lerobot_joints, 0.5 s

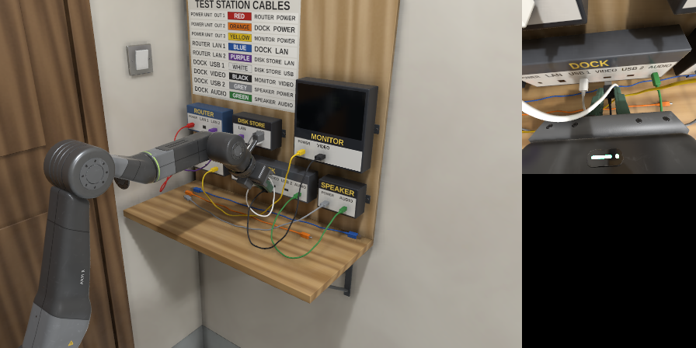R joints -2 27 62 -2 46 2, 731 -42 911, 71 1 -70, 1 -100 0, 19. Torso joints 125. Base. Camera -201 -777 1426, 72 58 -37, 63 -78 0
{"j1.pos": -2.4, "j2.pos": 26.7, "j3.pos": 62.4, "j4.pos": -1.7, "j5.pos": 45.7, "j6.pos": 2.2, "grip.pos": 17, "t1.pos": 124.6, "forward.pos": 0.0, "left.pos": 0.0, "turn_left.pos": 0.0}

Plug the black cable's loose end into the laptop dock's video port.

{"j1.pos": -2.6, "j2.pos": 27.3, "j3.pos": 62.5, "j4.pos": -2.4, "j5.pos": 43.2, "j6.pos": 2.7, "grip.pos": 0, "t1.pos": 124.6, "forward.pos": 0.1, "left.pos": 0.0, "turn_left.pos": 0.0}
